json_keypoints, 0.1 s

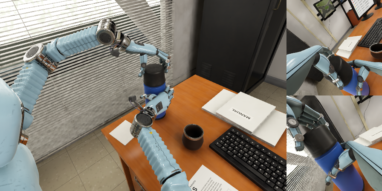R 692 149 141, 16 94 -30, 99 -15 4, 100, tips 16 31 127, 25 147 127, 6 149 126, -11 148 122, -27 142 106. L 694 144 256, -1 1 -100, -91 42 1, 96, tips 17 -32 128, 26 -143 127, 7 -145 127, -12 -141 122, -27 -139 107. Camera 294 -348 618, 45 66 -61, 78 -62 -9
{"right": {"points": [673.0, 36.4, 176.8, 632.2, 158.5, 138.8, 751.0, 140.3, 143.1], "thumb": [16.0, 31.4, 127.3], "index": [24.9, 147.4, 127.2], "middle": [6.2, 148.8, 126.0], "ring": [-11.0, 148.5, 122.1], "little": [-27.0, 142.5, 106.4]}, "left": {"points": [694.7, 142.8, 375.8, 641.2, 168.2, 256.3, 746.4, 119.2, 255.2], "thumb": [16.7, -31.5, 127.6], "index": [25.7, -143.1, 126.6], "middle": [6.9, -145.2, 126.7], "ring": [-11.8, -140.8, 122.2], "little": [-27.3, -138.6, 106.6]}}

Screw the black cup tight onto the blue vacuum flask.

{"right": {"points": [673.2, 35.9, 172.3, 639.2, 156.9, 135.0, 743.5, 141.2, 138.5], "thumb": [14.2, 53.5, 128.8], "index": [23.5, 120.7, 130.1], "middle": [6.3, 134.2, 127.0], "ring": [-11.2, 144.3, 123.3], "little": [-26.0, 138.1, 108.5]}, "left": {"points": [698.4, 147.9, 373.4, 662.0, 183.4, 253.5, 734.3, 112.8, 253.2], "thumb": [15.8, -56.2, 129.5], "index": [24.2, -122.9, 128.8], "middle": [6.8, -130.9, 127.2], "ring": [-11.6, -134.2, 122.9], "little": [-27.3, -138.9, 106.4]}}
